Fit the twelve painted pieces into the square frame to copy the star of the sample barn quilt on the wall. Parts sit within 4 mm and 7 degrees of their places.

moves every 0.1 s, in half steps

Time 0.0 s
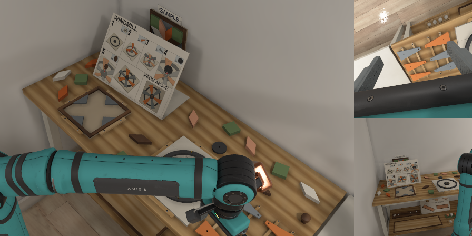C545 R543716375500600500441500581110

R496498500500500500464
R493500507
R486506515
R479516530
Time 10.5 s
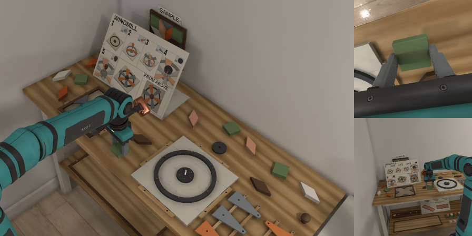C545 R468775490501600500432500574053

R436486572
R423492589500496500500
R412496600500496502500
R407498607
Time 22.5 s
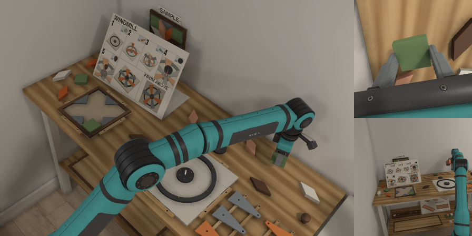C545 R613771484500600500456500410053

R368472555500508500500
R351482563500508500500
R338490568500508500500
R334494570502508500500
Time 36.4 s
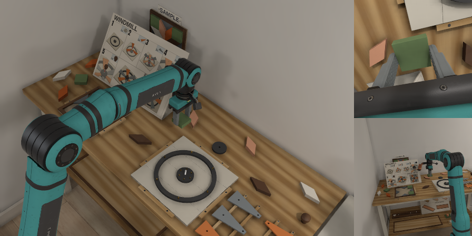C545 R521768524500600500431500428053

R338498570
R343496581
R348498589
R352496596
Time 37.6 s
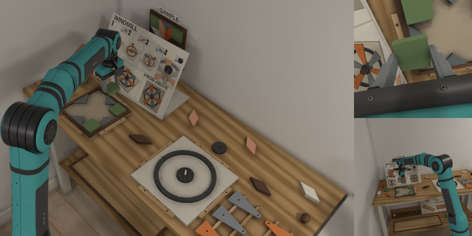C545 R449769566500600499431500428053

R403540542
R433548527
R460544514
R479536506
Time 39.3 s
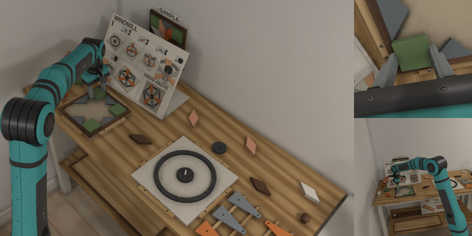C545 R435785572500600500431500428053

hold
hold
R498498500
hold
hold
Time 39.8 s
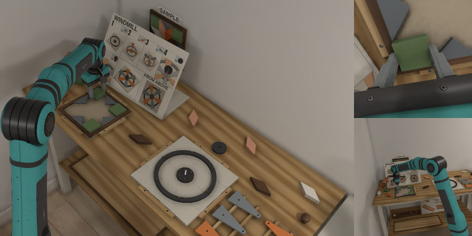C545 R435785573500600500431500428053

hold
R500496498
R500496498502500500510
R500496498502500500508
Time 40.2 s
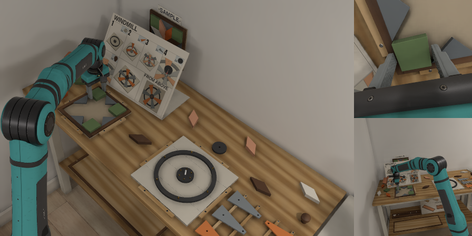C545 R435785573500600500431500428062

hold
hold
R500494498
R500486498
R498472498500496500500
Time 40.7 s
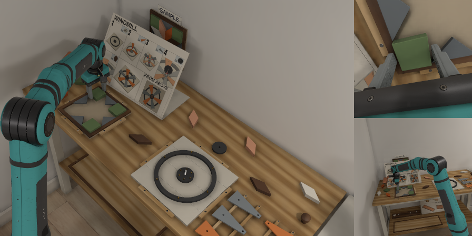C545 R435785573500600500431500428061

R494456503502488500500
R485446513502474502513
R469446533504458504500
R452454553505444509500
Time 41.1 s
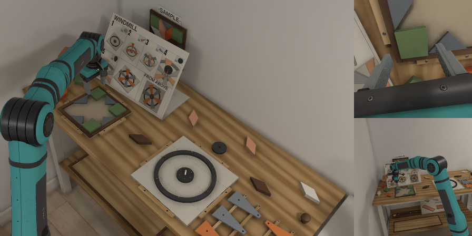C545 R433778575499600501440500420074

R436468574505430511500
R425478585505422513500
R425490587505422513500
R432494578503430512500
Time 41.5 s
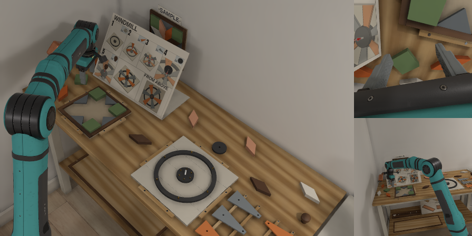C545 R422774588492600502476500403074

R443496563503442510500
R455498548501458508500
R471500531
R484502518500488502500
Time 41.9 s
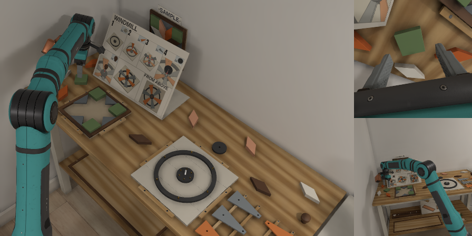C545 R414774597487599500503500400074

hold
R496500502
hold
hold
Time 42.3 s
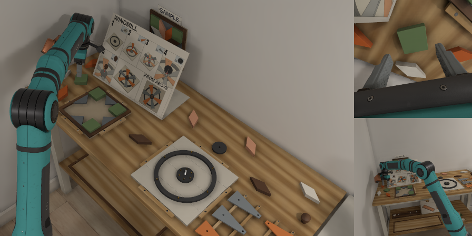C545 R413774599487599499506500400074

hold
R498512496502502500493
R499528494
R499540492500502502500
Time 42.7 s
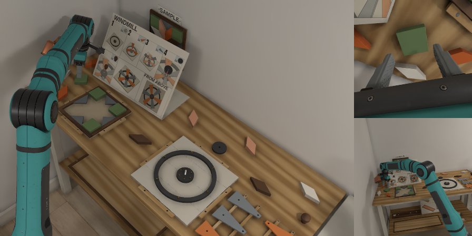C545 R413777598486599500505500400067

R501546494
R500544496
R500540496
R500528496
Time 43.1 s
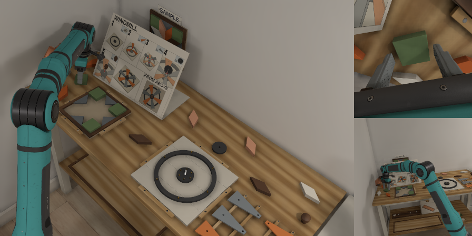C545 R413785598486599499505500400067

R500516498
hold
R498502498
hold
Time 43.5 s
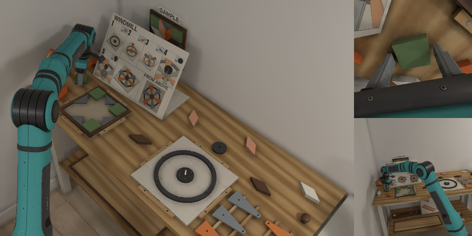C545 R413787598486599499505500400067

R498498498502500500480
R500496498
hold
hold
R500490498
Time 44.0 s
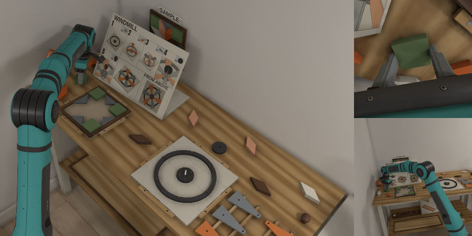C545 R413787598486599500505501400053

R498478496500500500493
R498462496500500500504
R498448496
R500448498
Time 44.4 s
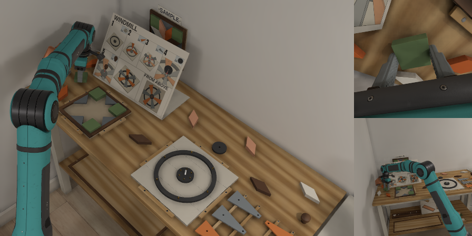C545 R413782598485599500504500400053

R500462498
hold
hold
hold
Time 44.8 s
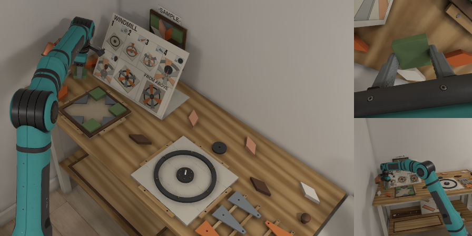C545 R413778598485599500505500400053

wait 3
R499486492
R498476482
R498470460500510500500
R496472435500522500500
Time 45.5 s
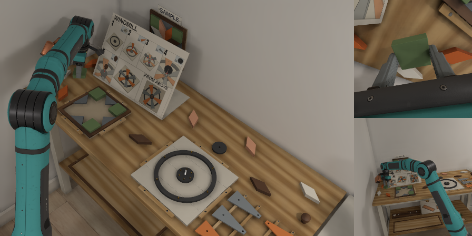C545 R413775594486599500502500400053

R496480405500538500500
R496486381500552500500
R496492357500568500500
R498496343500578500500
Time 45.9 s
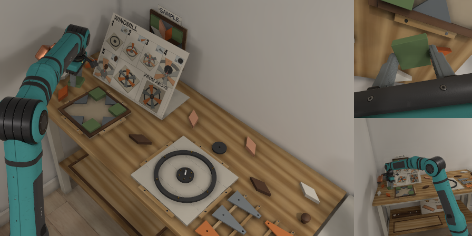C545 R412774576486599504472500404053

R500500345500578500500
R500504357500572500500
R500514385500558500500
R499522411500544500500
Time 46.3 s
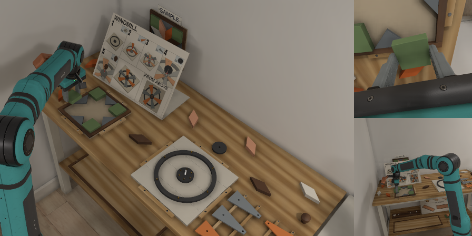C545 R412775554489599509438500422053

R500526444500526500500
R499524470
hold
R501506494
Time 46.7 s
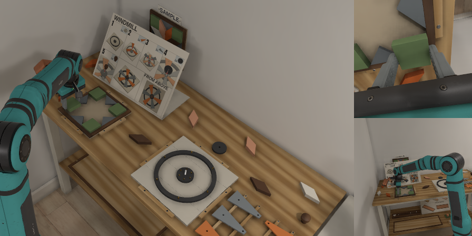C545 R412779549490599510431500427053

hold
R500498496500500500500
hold
hold
R498500500500502500500
